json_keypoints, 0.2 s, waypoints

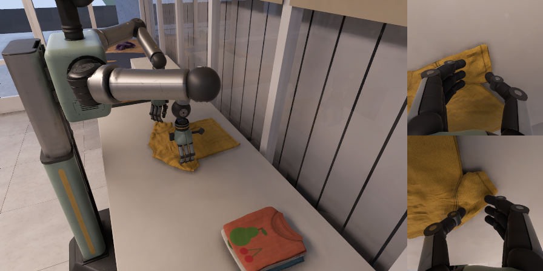R 373 -199 56, 0 -4 -100, -1 -100 4, 36, tips 0 -27 145, 23 26 146, 0 26 146, -23 26 146. L 376 179 60, -3 -2 -100, 76 65 -3, 36, tips 0 28 145, 23 -26 146, 0 -26 146, -23 -26 146. Base. Camera 87 -1040 754, 34 76 -55, 91 -41 1
{"right": {"points": [372.8, -194.4, 176.1, 372.8, -171.2, 55.1, 372.3, -226.8, 57.2], "thumb": [0.0, -27.2, 145.0], "index": [23.0, 25.8, 146.3], "middle": [0.0, 26.2, 146.3], "ring": [-23.0, 26.0, 146.5]}, "left": {"points": [379.6, 180.7, 180.1, 397.1, 197.3, 59.2, 354.5, 160.4, 61.1], "thumb": [0.0, 28.2, 144.8], "index": [23.0, -25.9, 146.3], "middle": [0.0, -25.9, 146.2], "ring": [-23.0, -26.5, 146.2]}, "base": [0.0, 0.0, 0.000]}

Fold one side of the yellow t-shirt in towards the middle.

{"right": {"points": [373.6, -195.6, 178.4, 373.6, -172.4, 57.4, 373.1, -228.1, 59.6], "thumb": [0.0, -27.6, 145.2], "index": [23.0, 26.3, 146.5], "middle": [0.0, 26.7, 146.5], "ring": [-23.0, 26.0, 147.1]}, "left": {"points": [389.0, 177.7, 193.4, 403.4, 196.8, 72.5, 367.6, 153.6, 74.4], "thumb": [0.0, 28.4, 144.5], "index": [23.0, -25.8, 146.3], "middle": [0.0, -25.8, 146.3], "ring": [-23.0, -26.4, 146.3]}, "base": [0.1, 0.0, 0.000]}
